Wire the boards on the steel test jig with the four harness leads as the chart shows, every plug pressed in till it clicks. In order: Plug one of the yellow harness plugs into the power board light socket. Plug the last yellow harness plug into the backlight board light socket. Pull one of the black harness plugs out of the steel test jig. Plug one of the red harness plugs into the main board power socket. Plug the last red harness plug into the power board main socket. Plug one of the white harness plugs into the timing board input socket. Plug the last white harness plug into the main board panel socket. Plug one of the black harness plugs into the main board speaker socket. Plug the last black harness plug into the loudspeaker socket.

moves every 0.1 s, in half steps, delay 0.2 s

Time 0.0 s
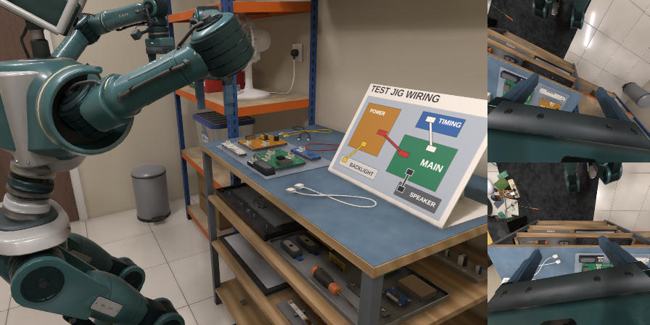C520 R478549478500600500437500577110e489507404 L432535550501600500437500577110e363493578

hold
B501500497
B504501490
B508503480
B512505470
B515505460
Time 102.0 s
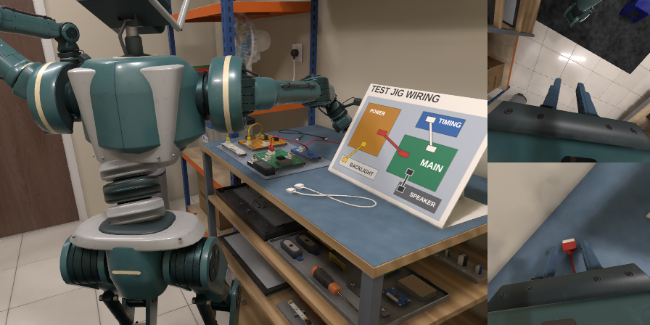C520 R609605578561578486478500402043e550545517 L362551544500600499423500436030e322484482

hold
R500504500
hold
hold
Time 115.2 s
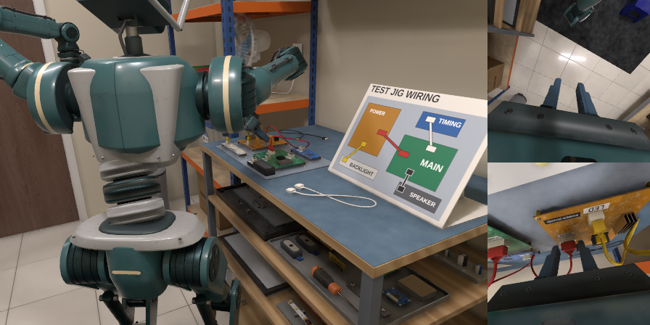C520 R517599588564571530457501590035e533525530 L362551544500600499423499436030e322484482

R487480493
R479464492
R477446491
R476426489
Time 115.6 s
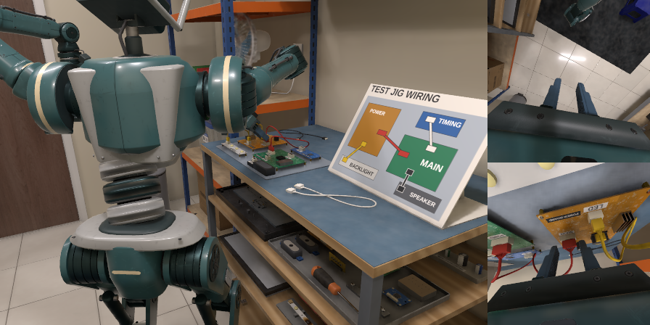C520 R516597587564571530457501590040e533523530 L362551544500600499423499436030e322484482

R478410488
R482400486497500506497
R486394486494500517497
R486402486491500529500
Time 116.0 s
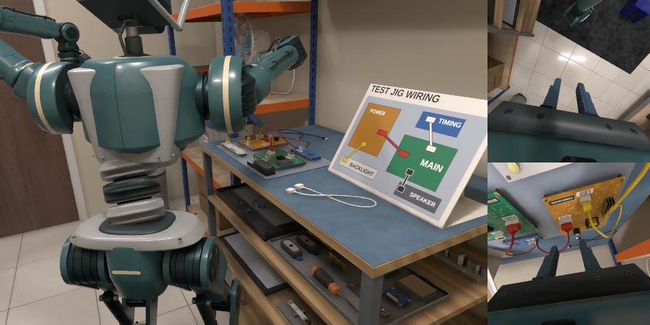C520 R510582585564571530457501590040e533516528 L362551544500600499423499436030e322484482

R485422490487504542500
R485448496486506548500
R488472501486506548500
R490492503489504540500e519508488
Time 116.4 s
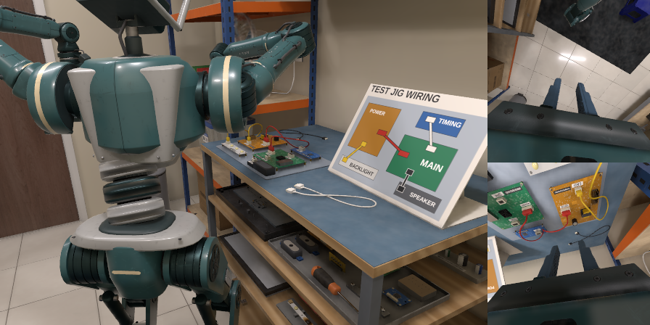C520 R507561582547585524458498591037e538508521 L362551544500600499423500436030e322484482

R493502505495502527500
R497504504500500514500
R498504502499500506500
hold
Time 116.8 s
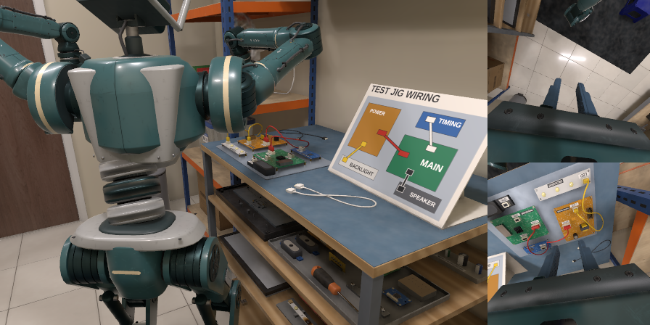C520 R505558582521596516462493592037e543509517 L362551544500600499423500436030e322484482

R500500500
hold
B500501498
B500504491
